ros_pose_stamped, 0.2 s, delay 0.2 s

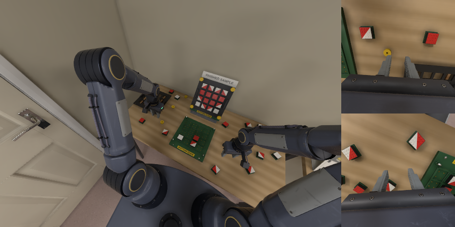R 348 -184 898, 0 0 -100, -28 96 1, 46. L 439 290 908, 0 0 -100, 14 99 0, 31. Base. Camera 42 28 1546, 56 22 -80, 37 -93 0
right_pose: {position: {x: 0.3482, y: -0.1843, z: 0.8980}, orientation: {x: 0.142, y: -0.990, z: -0.003, w: 0.002}}
right_gripper: {position: 0.0462}
left_pose: {position: {x: 0.4393, y: 0.2899, z: 0.9076}, orientation: {x: 0.069, y: 0.998, z: -0.002, w: 0.001}}
left_gripper: {position: 0.0313}
base: {forward: 0.0000, left: 0.0000, turn_left: 0.000}

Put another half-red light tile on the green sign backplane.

right_pose: {position: {x: 0.3399, y: -0.2925, z: 0.8906}, orientation: {x: 0.258, y: -0.966, z: -0.001, w: 0.000}}
left_pose: {position: {x: 0.4393, y: 0.2897, z: 0.9079}, orientation: {x: 0.069, y: 0.998, z: -0.002, w: 0.001}}
base: {forward: 0.0001, left: 0.0000, turn_left: 0.000}
